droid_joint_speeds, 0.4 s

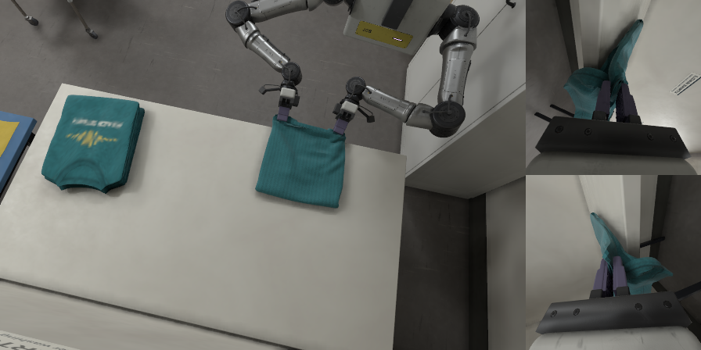R joints 45 65 -65 131 -3 -58 -12, 521 -266 34, 95 11 -31, -30 -5 -95, 5. L joints 83 10 -107 117 7 -99 21, 500 -49 37, 95 -8 -31, 31 5 95, 13. Torso joints 145. Base. Camera 1150 -167 1138, -33 -8 -94, -33 94 3

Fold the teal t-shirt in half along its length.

[0.00, 0.00, 0.00, 0.00, 0.00, 0.00, 0.00, 0.79, 0.00, 0.00, -0.01, 0.00, -0.02, 0.00, 0.01, 0.79, 0.000, 0.000, 0.000, 0.000]
